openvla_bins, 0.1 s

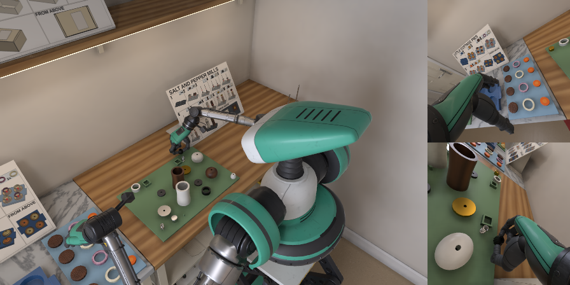R -160 49 1504, 0 76 65, -87 32 -37, 10, tips 18 30 106, 18 63 107, 6 45 63, -10 43 56, -22 42 51. L -335 291 885, 0 76 66, 88 31 -36, 96, tips 15 12 123, 21 -106 124, 4 -106 125, -13 -107 122, -28 -104 102. Base. Camera 1037, 0 -76 -65

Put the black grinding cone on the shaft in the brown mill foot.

128 128 128 128 128 128 0 128 128 128 128 128 128 128 128 128 128 128 128 128 128 128 128 128 128 128 128 128 255 128 128 128 128 128 128 128 128 128 128 128 128 128 128 128 128 128 128
